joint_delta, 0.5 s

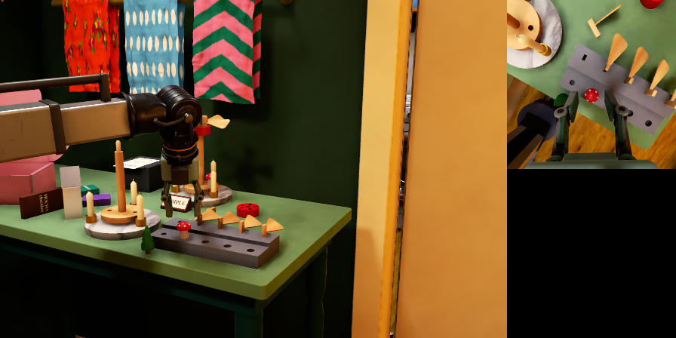R joints 29 93 94 94 17 -84 -61, 681 -269 90, 28 18 -94, 54 -84 0, 45. Torso joints 623. Base. Camera -168 -880 426, 86 45 -24, 47 -88 0

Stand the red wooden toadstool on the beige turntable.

R502483499499504518493500 B500500500
